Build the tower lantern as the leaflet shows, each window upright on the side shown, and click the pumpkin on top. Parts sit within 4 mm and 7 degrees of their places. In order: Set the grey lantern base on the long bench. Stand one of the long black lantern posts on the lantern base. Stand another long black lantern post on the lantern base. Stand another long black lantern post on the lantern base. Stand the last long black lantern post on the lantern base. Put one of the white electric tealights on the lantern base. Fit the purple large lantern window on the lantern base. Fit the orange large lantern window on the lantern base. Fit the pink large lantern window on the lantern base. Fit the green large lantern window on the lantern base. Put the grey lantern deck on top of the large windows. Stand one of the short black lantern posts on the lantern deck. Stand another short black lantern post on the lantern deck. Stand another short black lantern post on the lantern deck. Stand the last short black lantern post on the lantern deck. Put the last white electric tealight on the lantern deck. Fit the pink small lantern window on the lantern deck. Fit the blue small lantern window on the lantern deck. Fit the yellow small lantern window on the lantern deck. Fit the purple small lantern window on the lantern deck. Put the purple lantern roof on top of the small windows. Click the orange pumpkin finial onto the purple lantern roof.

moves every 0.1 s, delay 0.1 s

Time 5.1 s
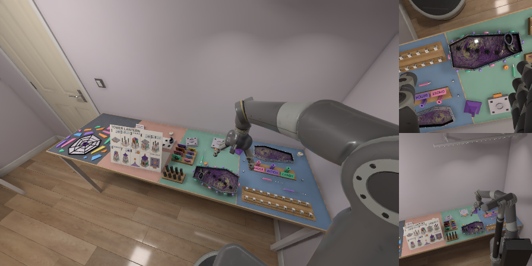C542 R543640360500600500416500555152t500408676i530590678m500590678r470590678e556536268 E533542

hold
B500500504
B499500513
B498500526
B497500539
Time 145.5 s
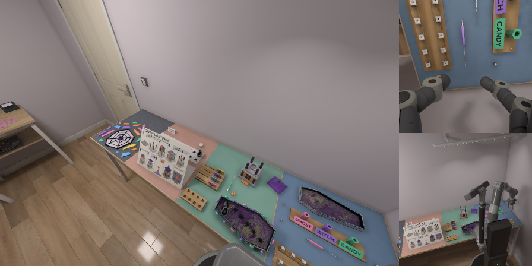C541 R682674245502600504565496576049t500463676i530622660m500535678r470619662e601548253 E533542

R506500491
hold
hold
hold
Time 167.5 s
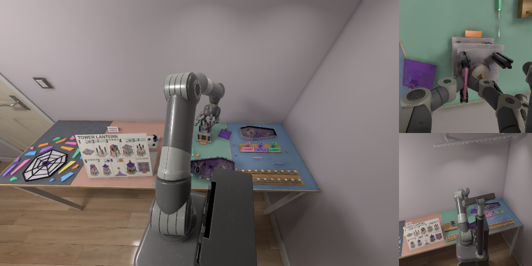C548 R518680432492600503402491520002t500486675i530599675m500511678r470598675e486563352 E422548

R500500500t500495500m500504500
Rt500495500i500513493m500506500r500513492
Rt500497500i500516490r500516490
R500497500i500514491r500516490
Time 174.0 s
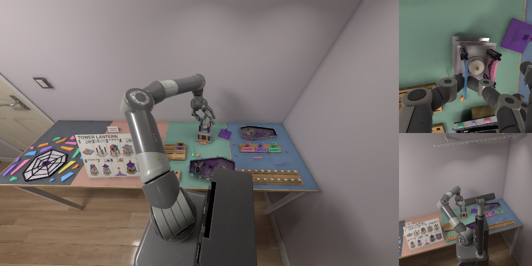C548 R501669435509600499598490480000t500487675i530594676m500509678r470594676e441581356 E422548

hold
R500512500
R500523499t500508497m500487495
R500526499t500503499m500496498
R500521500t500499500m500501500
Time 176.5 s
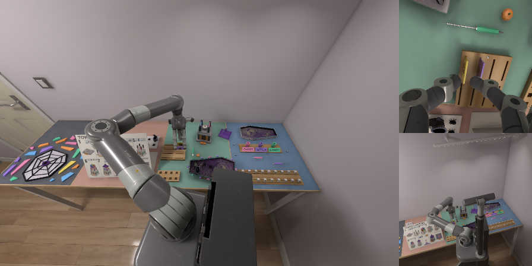C548 R463693409501600491501491400014t500480676i530625657m500517678r470622659e404608338 E422548

R500512499
hold
hold
hold
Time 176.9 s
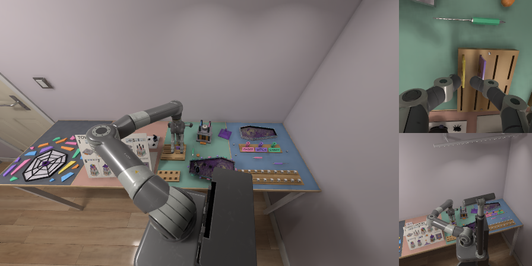C548 R462697409500600491498491400014t500480676i530625657m500517678r470622659e404609338 E422548

R500508501
R500516500500499499500t500504500m500496500r500503498
R500517500t500505500m500495500
R500514500m500495500
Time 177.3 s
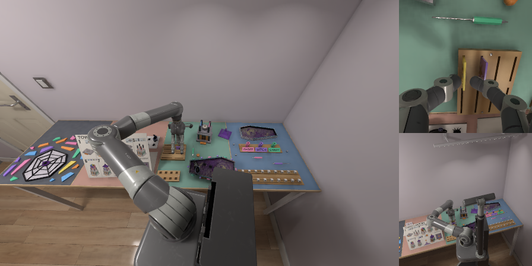C548 R462702409501600491499491400011t500482676i530625657m500516678r470623658e403613338 E422548

R500509500t500505500m500495500
R500504500t500505500m500495500
R500502500t500505500m500495500
Rt500501500m500497499
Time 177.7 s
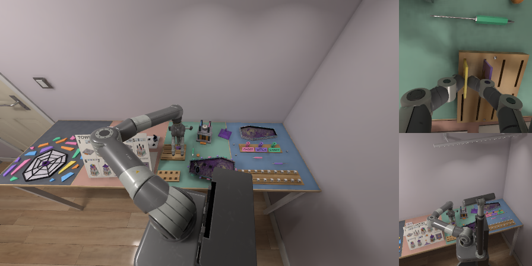C548 R462705409501600491499491400001t500487676i530625657m500511679r470624657e403615339 E422548

Rt500504497i500498502m500490495r500496503
R500498500t500508496i500493506m500484492r500493506
R500488500t500510495i500492507m500482491r500492506
R502476501500497500500t500511495i500492507m500483492r500492506
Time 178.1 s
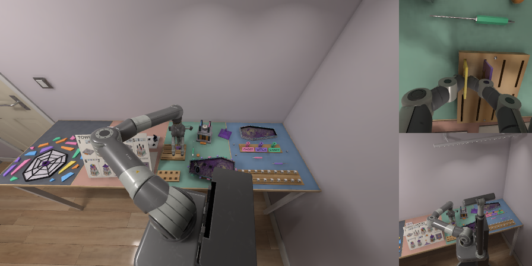C548 R462704409501600491499491400000t500487675i530621660m500510678r470620661e403613338 E422548

R509466505500485500500i500492506r500492506
R516461511500471500500i500492506r500492505
R522462515499462500500t500510496i500493505r500492505
R525467517499457500500i500493504r500492505e524464510
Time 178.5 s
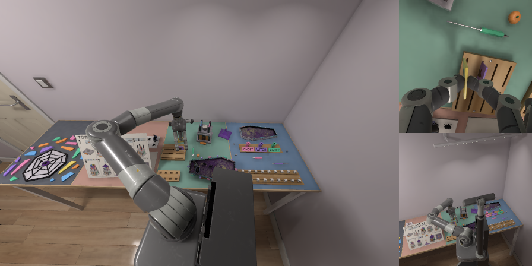C548 R467689412503600492530491405000t500488675i530612667m500509678r470610667e410598341 E422548

R526471517500455500500i500496502r500492505e525467509
R526473517500454500500i500496502r500492504e527466507
R526475517500454500500i500494503r500492504e528467506
R527476517500454500500i500493504r500493504e529469505
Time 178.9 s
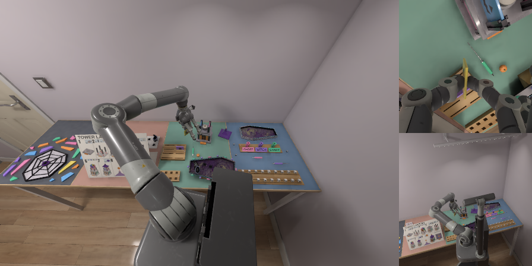C548 R479676420508600495584491447000t500488675i530606671m500509678r470601673e422583344 E422548

R526477517500454500500e531470504
R526478517500454500500i500495502r500496502e533472503
R526479517501455500500e535475503
R526480517501455500500e536477503
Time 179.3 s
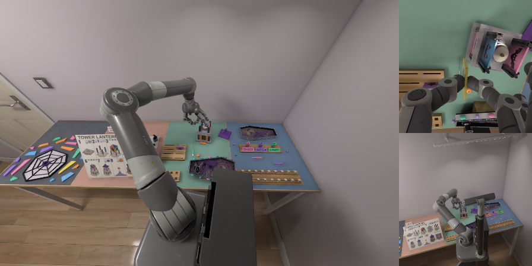C548 R491666428509600501598491515000t500488675i530598675m500509678r470595676e437571346 E422548

R527482516500454500500i500497501e538481504
R527484516500454500500
R526489517500455500500
R524494516501458500500
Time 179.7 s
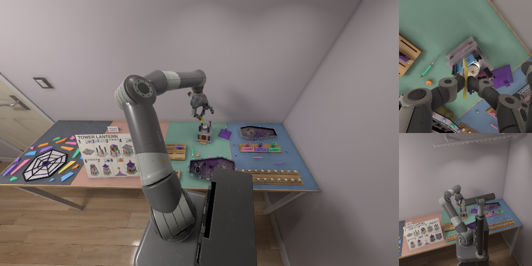C548 R503659436506600506565492576000t500488675i530595676m500509678r470594676e454564349 E422548

R520503513501465500500
R516510510500474500500
R509517506500485500500
R503518502501494500500
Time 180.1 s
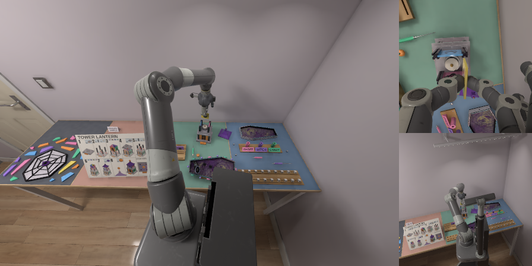C548 R511661441502600508522492597000t500488675i530595676m500509678r470594676e465565353 E422548

R500511499
R500503499500500500500
hold
hold
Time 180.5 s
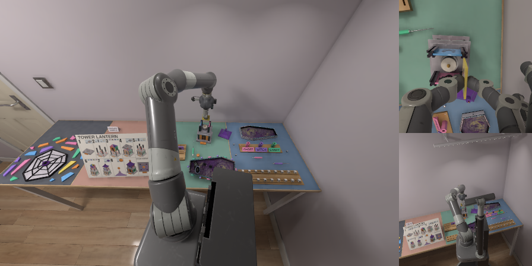C548 R511665442501600509519491598000t500488675i530595676m500509678r470594676e465566353 E422548

hold
R500501499501501501500
R501503500
R501504500
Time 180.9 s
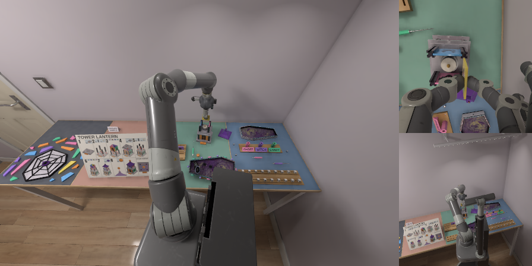C548 R511666442501600509520491598000t500488675i530595676m500509678r470594676e466566353 E422548

R500505500
R500505500
R500505500
R500504500
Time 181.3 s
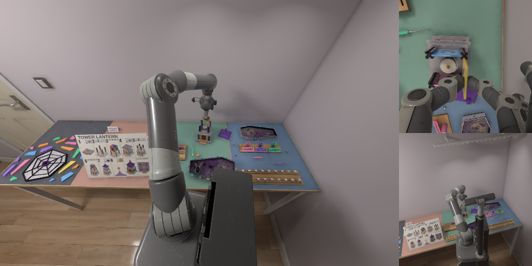C548 R511668442500600509520491598000t500488675i530595676m500509678r470594676e466566354 E422548

hold
hold
R500511499
R500522499t500508497m500487495
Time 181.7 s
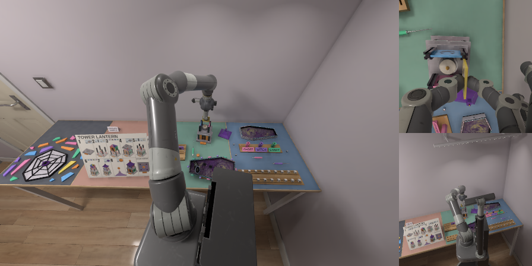C548 R511669442501600509520491598000t500488675i530595676m500509678r470594676e466567355 E422548

R500526500t500503499m500496498
R501522500t500499500m500501500
R501512499t500498500m500502500
Rt500496500m500503500
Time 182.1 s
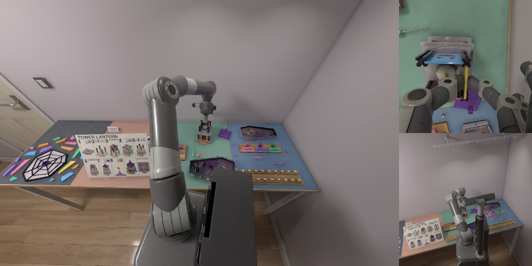C548 R512680441500600509520491598001t500487675i530595676m500511678r470594676e466571357 E422548

Rt500495500m500504500
Rt500494500i500514493m500505500r500514493
Rt500496500i500517491r500517491
R500498500i500521488r500521488
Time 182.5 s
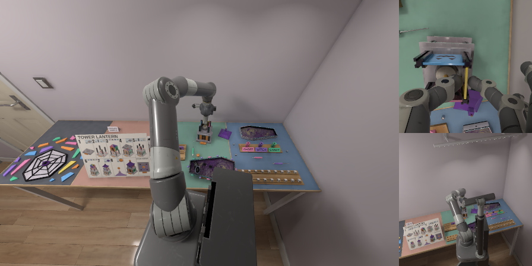C548 R512680441500600509520491598010t500482675i530601673m500516678r470600674e466571357 E422548

R500489500i500516489r500518488e497497498
R498479499i500513490r500514490e496492494
R492476493r500508493e494485488
R482479485500498500500r500504496e488480482
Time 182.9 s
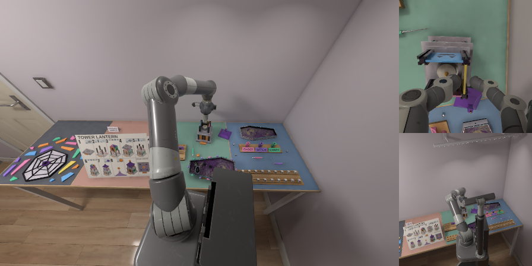C548 R511674441501600509520491597013t500480675i530619662m500517678r470622660e464567354 E422548

R469488473500496500500i500505496r500504497e480476475
R458498464500495500500i500504496r500503497
R454506460499495500500i500503497r500504496
R453511460499495500500r500502498
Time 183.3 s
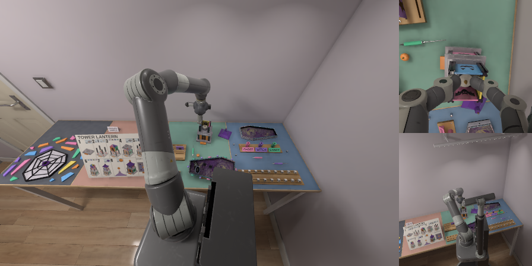C548 R496670428500599510514490598013t500480675i530624658m500517678r470623658e455555341 E422548

R454515461499495499500
R454518461499495499500
R456523462499495500500
R459529465499496500500
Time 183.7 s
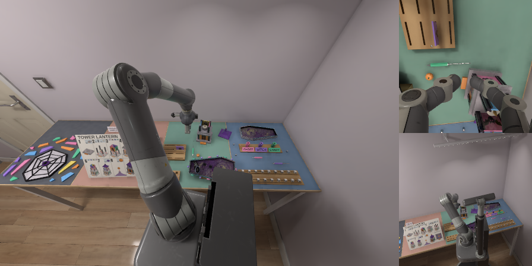C548 R476677411500599510506490599013t500480675i530625657m500517678r470625657e447549329 E422548

R468535472499497500500
R477538480499497500500
R488532490
R496522497
